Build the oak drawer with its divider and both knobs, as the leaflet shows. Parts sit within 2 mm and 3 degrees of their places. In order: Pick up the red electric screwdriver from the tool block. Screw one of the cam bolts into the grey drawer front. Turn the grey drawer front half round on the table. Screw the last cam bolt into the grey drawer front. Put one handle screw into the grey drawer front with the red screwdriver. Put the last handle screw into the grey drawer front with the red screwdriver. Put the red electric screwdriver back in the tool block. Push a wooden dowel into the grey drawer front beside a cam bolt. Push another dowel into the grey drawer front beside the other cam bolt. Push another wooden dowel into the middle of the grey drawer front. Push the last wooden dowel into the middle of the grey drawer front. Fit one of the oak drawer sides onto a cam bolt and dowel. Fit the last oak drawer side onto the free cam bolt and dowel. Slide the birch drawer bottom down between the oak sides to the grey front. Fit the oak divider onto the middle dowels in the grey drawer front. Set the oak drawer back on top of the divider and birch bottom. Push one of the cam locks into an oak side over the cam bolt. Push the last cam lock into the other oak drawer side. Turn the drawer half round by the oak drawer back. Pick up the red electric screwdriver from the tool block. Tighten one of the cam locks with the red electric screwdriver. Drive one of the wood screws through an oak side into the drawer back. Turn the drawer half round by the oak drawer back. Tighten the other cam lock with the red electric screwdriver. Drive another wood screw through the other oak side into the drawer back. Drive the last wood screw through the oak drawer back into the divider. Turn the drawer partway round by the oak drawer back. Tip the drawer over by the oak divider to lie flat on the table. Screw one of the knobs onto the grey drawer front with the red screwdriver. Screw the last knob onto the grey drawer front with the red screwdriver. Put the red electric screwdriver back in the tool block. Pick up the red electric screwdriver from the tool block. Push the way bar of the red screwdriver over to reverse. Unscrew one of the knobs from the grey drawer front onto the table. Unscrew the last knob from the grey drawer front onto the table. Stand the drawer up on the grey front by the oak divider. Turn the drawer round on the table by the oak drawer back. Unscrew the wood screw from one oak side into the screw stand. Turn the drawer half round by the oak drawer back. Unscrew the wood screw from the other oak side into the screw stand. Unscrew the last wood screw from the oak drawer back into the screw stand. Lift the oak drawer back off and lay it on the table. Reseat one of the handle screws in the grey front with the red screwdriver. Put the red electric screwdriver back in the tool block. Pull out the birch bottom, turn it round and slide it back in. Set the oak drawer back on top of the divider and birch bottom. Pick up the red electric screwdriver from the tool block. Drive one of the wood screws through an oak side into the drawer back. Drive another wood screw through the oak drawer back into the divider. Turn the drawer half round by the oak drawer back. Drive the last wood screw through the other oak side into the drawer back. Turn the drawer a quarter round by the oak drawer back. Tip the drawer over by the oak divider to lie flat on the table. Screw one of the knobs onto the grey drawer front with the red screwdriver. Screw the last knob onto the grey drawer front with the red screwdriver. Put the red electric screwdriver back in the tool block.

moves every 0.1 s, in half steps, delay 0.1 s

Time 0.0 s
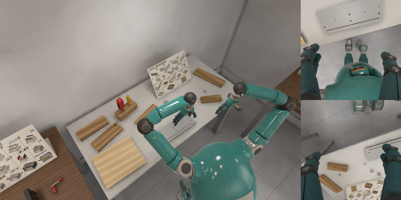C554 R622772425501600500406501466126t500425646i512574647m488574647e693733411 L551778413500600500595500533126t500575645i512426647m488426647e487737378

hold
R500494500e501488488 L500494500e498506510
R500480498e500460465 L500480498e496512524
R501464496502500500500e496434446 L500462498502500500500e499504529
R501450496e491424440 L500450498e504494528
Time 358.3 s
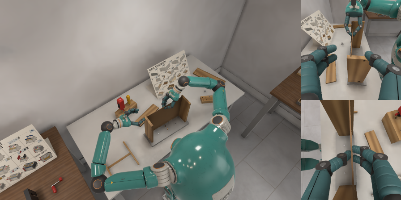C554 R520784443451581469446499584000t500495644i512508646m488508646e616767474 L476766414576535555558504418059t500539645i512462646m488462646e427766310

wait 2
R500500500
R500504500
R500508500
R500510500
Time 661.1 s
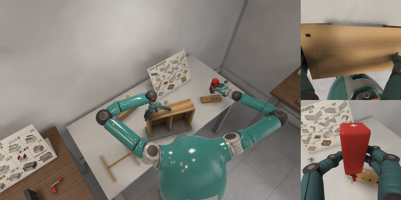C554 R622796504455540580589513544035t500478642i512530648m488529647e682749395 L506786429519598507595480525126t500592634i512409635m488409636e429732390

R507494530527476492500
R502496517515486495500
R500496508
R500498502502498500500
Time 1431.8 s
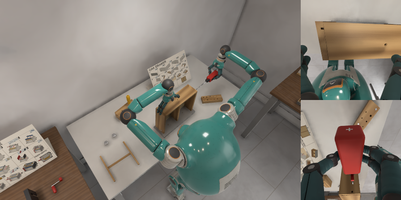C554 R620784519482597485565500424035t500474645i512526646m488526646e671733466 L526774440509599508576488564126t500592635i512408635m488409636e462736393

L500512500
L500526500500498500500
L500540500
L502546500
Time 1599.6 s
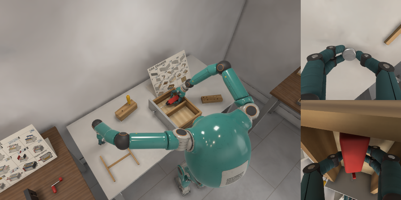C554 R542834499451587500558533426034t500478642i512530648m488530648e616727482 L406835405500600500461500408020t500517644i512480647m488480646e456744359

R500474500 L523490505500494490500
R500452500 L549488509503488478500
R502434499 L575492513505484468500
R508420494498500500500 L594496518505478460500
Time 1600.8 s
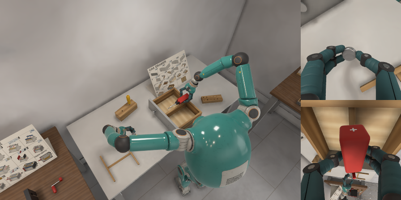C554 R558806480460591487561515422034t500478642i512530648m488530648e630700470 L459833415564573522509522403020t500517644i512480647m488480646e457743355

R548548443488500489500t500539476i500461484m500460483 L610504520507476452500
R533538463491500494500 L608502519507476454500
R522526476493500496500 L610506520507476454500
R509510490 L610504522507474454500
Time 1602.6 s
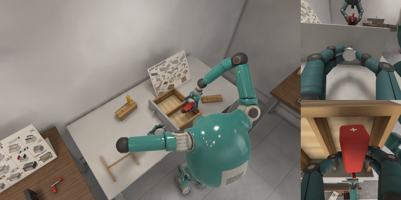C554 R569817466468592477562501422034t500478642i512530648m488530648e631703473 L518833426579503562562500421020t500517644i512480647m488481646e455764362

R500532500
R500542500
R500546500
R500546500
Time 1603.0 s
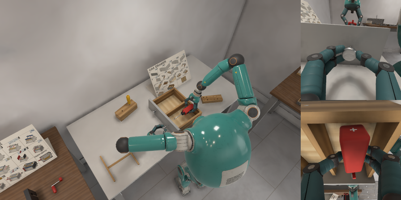C554 R569823466468592477562501422034t500478642i512530648m488530648e628708475 L518833426579503562562500421020t500517644i512480647m488481646e455764362

R500546498
R500536500500500502500
R500522500
R500510500
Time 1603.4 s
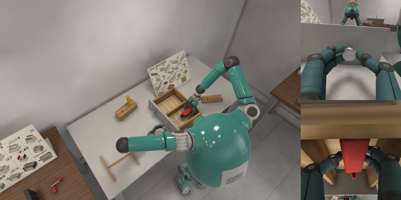C554 R569834466468592476562502422034t500478642i512530648m488530648e625715479 L518833426579503562562500421020t500517644i512480647m488481646e455764362

hold
hold
hold
R499500498
R497500497
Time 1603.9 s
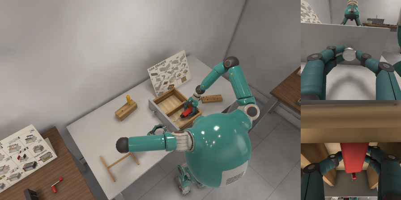C554 R569835466468592477562502422034t500478642i512530648m488530648e625717480 L518833426579503562562500421020t500517644i512480647m488481646e455764362

R497500497
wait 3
R502498500
R502496500
hold
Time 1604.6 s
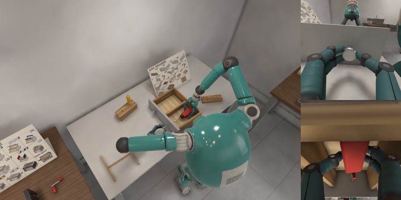C554 R568835466468592477562502422034t500478642i512530648m488530648e624717480 L518833426579503562562500421020t500517644i512480647m488481646e455764362

hold
hold
R498498500t500539475
R496498499
R497498497
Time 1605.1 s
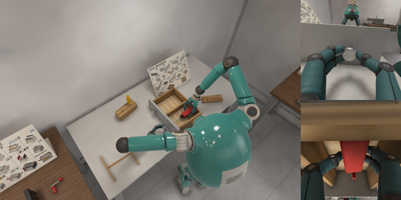C554 R568835466468592477562502422034t500478642i512530648m488530648e624717480 L518833426579503562562500421020t500517644i512480647m488481646e455764362

R495498497
R495498495
R495498495
R495498495
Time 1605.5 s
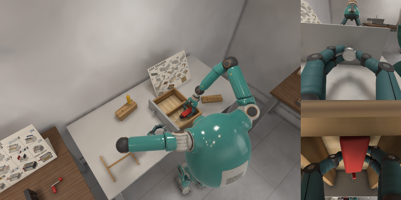C554 R567835465468592477562502422034t500478642i512530648m488530648e623717479 L518833426579503562562500421020t500517644i512480647m488481646e455764362

R493498496
R493498496
R495498497
R495498495
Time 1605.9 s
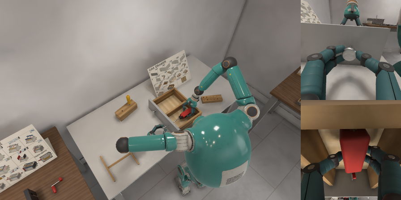C554 R566835464468592477562502422034t500478642i512530648m488530648e621717479 L518833426579503562562500421020t500517644i512480647m488481646e455764362

R495498495
R495498495 Lt500468483i500533483m500531485
R500498500
hold
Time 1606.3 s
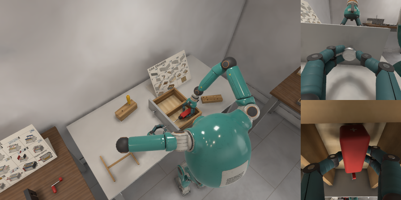C554 R565835463468592477562502422034t500478642i512530648m488530648e620717479 L518833426579503562562500421020t500517644i512480647m488481646e455764362

hold
hold
hold
hold
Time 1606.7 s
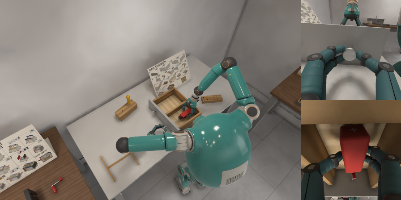C554 R565835464468592477562502422034t500478642i512530648m488530648e621717479 L518833426579503562562500421020t500518645i512481646m488481646e455764362

L500502500
L500506498
L500506498
L500506498
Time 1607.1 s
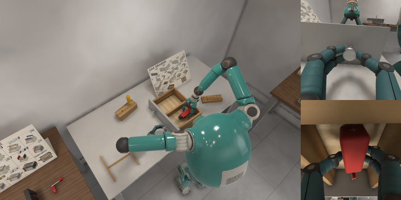C554 R565835464468592477562502422034t500478642i512530648m488530648e621717479 L518834426579503562562500421020t500518645i512481646m488481646e455765362

hold
hold
hold
L507500506
L514500511500498498500
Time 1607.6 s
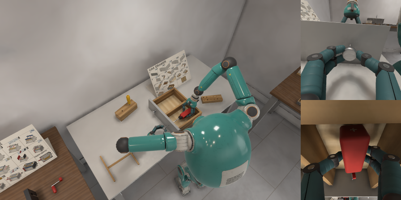C554 R565835464468592477562502422034t500478642i512530648m488530648e621717479 L518835426579503562562500421020t500518645i512481646m488481646e455765363

L516500512
L514500509502498499500
L509500506
hold
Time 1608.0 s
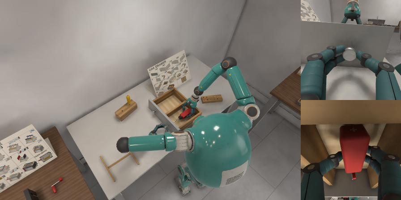C554 R565835464468592477562502422034t500478642i512530648m488530648e621717479 L521835429578501563563500422020t500518645i512481646m488481646e455767364

hold
hold
hold
hold
L498500500
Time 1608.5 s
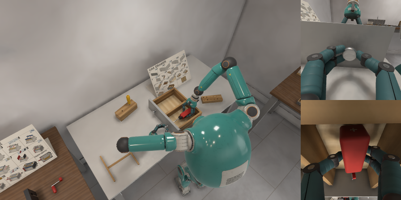C554 R565835464468592477562502422034t500478642i512530648m488530648e621717479 L521835429578501563563500422020t500518645i512481646m488481646e455768364

hold
hold
hold
L506500501
L509498504
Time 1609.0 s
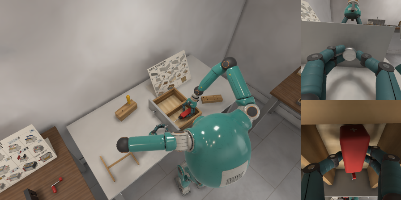C554 R565835464468592477562502422034t500478642i512530648m488530648e621717479 L521835429578502563563500422020t500518645i512481646m488481646e455767364

hold
hold
hold
hold
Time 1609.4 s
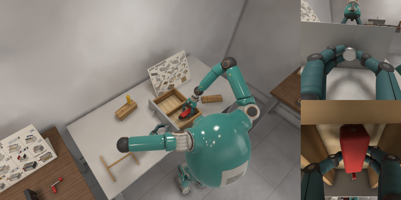C554 R565835464468592477562502422034t500478642i512530648m488530648e621717479 L522835429578502563563500422020t500518645i512481646m488481646e455768364

L500502500
Rt500540474m500461484
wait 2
L502500500
L504500501
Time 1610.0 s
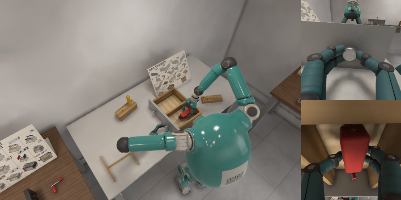C554 R565835464468592477562502422034t500479642i512530648m488530648e621717479 L522835429578501563563500422020t500518645i512481646m488481646e455768364

L505500503
L507500506
L507500506
L505500503
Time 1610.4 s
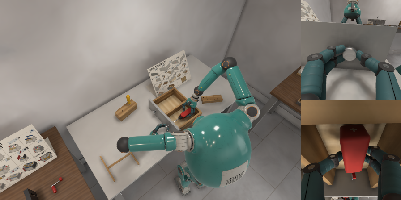C554 R565835464468592477562502422034t500479642i512530648m488530648e621717479 L523835430578501563563500422020t500518645i512481646m488481646e455768365

L500500498
L499498498
hold
L500500500
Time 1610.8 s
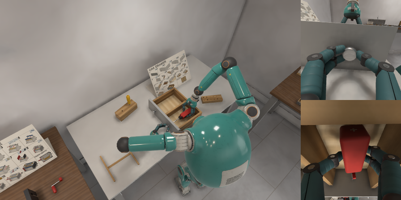C554 R565835464468592477562502422034t500479642i512530648m488530648e621717479 L523835430578501563563500422020t500518645i512481646m488481646e455768365

hold
hold
L502500500
L503500503
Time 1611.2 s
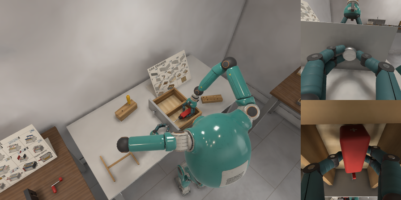C554 R565835464468592477562502422034t500479642i512530648m488530648e621717479 L523835430578501563563500422020t500518645i512481646m488481646e455768365

hold
L505498503
hold
hold
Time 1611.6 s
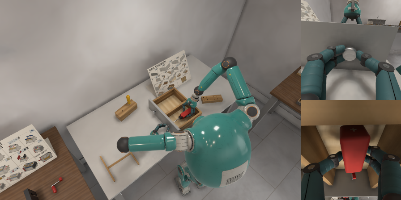C554 R565835464468592477562502422034t500479642i512530648m488530648e621717479 L523835430578502563563500422020t500518645i512481646m488481646e455769365

hold
hold
R495498497
hold
R495498495
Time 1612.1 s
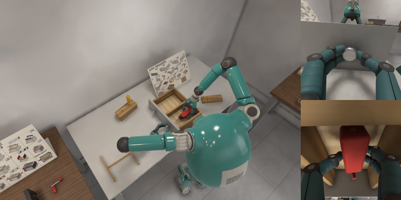C554 R565835464468592477562502422034t500479642i512530648m488530648e621717479 L523835430578502563563500422020t500518645i512481646m488481646e455769365

R495498495
hold
R493496496
hold
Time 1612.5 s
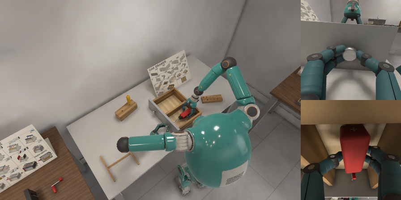C554 R565835464468592477562502421034t500479642i512530648m488530648e620717479 L523835430578502563563500422020t500518645i512481646m488481646e455768365

hold
R495498495
hold
hold
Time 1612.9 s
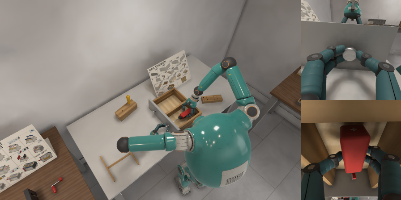C554 R565835464468592477562502422034t500479642i512530648m488530648e620717478 L523835430578502563563500422020t500518645i512481646m488481646e455768365

hold
R493498494
hold
hold
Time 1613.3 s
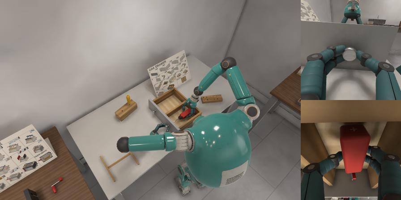C554 R565835463468592477562502421034t500479642i512530648m488530648e620717478 L523835430578502563563500422020t500518645i512481646m488481646e455768365

hold
hold
hold
hold
